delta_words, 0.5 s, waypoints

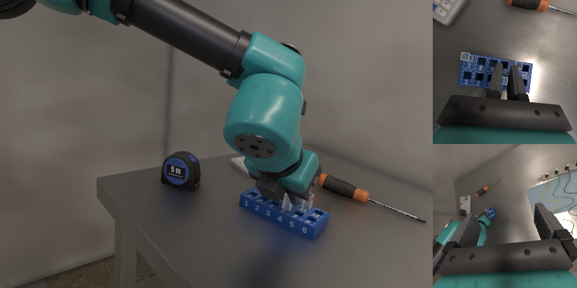R 202 -62 230, 57 63 53, 52 23 -83, 94. L 148 227 484, 43 72 54, 78 0 -63, 12. Camera 284, 3 31 95, 99 -10 0

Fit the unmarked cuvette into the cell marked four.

L down 2 tipaway 0 open 14
